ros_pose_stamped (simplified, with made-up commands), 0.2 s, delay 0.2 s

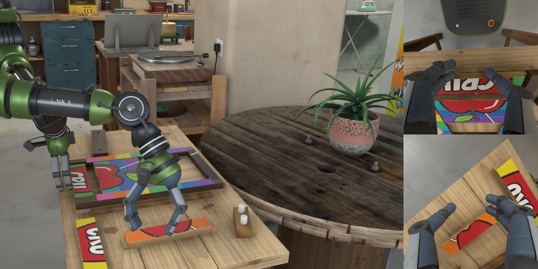R 357 -389 865, -18 -22 -96, -83 55 4, 53, tips 0 -36 145, 12 34 147, -12 34 146. L 210 -22 813, 10 -2 -99, 16 99 -1, 52, tips 0 35 146, 12 -34 147, -12 -34 147. Base. Camera 172 -1131 1356, 34 87 -36, 94 -35 3
right_pose: {position: {x: 0.3568, y: -0.3890, z: 0.8653}, orientation: {x: 0.472, y: -0.870, z: 0.052, w: 0.134}}
right_gripper: {position: 0.0528}
right_thumb: {thumb_x: 0.0000, thumb_y: -0.0357, thumb_z: 0.1455}
right_index: {index_x: 0.0115, index_y: 0.0343, index_z: 0.1466}
right_middle: {middle_x: -0.0115, middle_y: 0.0342, middle_z: 0.1463}
left_pose: {position: {x: 0.2099, y: -0.0218, z: 0.8131}, orientation: {x: 0.078, y: 0.996, z: -0.007, w: 0.050}}
left_gripper: {position: 0.0522}
left_thumb: {thumb_x: 0.0000, thumb_y: 0.0351, thumb_z: 0.1456}
left_index: {index_x: 0.0115, index_y: -0.0340, index_z: 0.1469}
left_middle: {middle_x: -0.0115, middle_y: -0.0344, middle_z: 0.1468}
base: {forward: 0.0000, left: 0.0000, turn_left: 0.000}

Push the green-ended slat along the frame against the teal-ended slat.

right_pose: {position: {x: 0.3374, y: -0.3721, z: 0.8615}, orientation: {x: 0.490, y: -0.855, z: 0.073, w: 0.155}}
right_gripper: {position: 0.0533}
right_thumb: {thumb_x: 0.0000, thumb_y: -0.0360, thumb_z: 0.1455}
right_index: {index_x: 0.0115, index_y: 0.0340, index_z: 0.1466}
right_middle: {middle_x: -0.0115, middle_y: 0.0337, middle_z: 0.1463}
left_pose: {position: {x: 0.2680, y: -0.0233, z: 0.8123}, orientation: {x: 0.075, y: 0.996, z: -0.007, w: 0.050}}
left_gripper: {position: 0.0523}
left_thumb: {thumb_x: 0.0000, thumb_y: 0.0345, thumb_z: 0.1454}
left_index: {index_x: 0.0115, index_y: -0.0335, index_z: 0.1470}
left_middle: {middle_x: -0.0115, middle_y: -0.0341, middle_z: 0.1469}
base: {forward: 0.0001, left: 0.0000, turn_left: 0.000}
